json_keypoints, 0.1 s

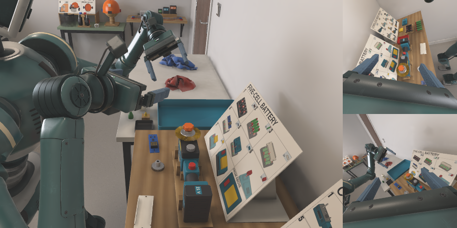R 358 -85 1277, 48 84 -26, 85 -52 -12, 110. L 435 210 1196, 27 -79 -55, -84 8 -53, 110. Base. Camera 390 -604 1511, 6 86 -51, 100 -5 4
{"right": {"points": [301.1, -185.3, 1308.0, 303.3, -50.9, 1284.6, 413.3, -118.3, 1268.7]}, "left": {"points": [402.8, 305.0, 1261.8, 380.2, 215.2, 1161.5, 490.0, 204.9, 1230.3]}, "base": [0.0, 0.0, 0.000]}

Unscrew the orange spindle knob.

{"right": {"points": [301.2, -185.4, 1308.0, 303.2, -50.9, 1284.7, 413.3, -118.2, 1268.6]}, "left": {"points": [426.3, 269.3, 1253.9, 398.1, 199.6, 1140.0, 497.3, 159.8, 1214.0]}}
